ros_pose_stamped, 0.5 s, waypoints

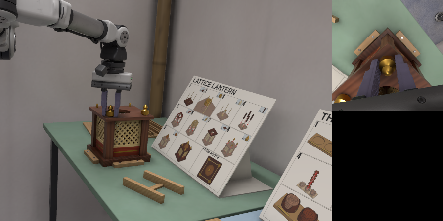R 538 -190 165, 0 0 -100, -87 49 0, 25. Base. Camera 160 -1197 420, 48 85 -22, 88 -47 9
pose: {position: {x: 0.5376, y: -0.1901, z: 0.1651}, orientation: {x: -0.506, y: 0.863, z: 0.002, w: 0.001}}
gripper: {position: 0.0246}
base: {forward: 0.0000, left: 0.0000, turn_left: 0.000}

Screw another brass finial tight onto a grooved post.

pose: {position: {x: 0.5375, y: -0.1900, z: 0.1651}, orientation: {x: -0.568, y: 0.823, z: 0.002, w: 0.001}}
gripper: {position: 0.0396}
base: {forward: -0.0001, left: 0.0000, turn_left: 0.000}
